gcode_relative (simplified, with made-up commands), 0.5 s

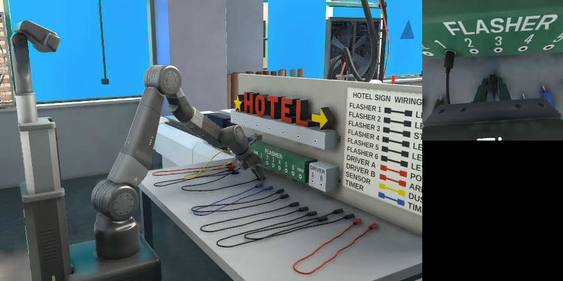R 678 76 880, 57 2 -82, 4 -100 0, 21. Base. Camera -210 -1261 1383, 44 87 -21, 89 -45 -2

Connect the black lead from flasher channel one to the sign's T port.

G91 G1 X1.6 Y0.1 Z-3.4 A0.0 B0.0 C0.0 S0.1
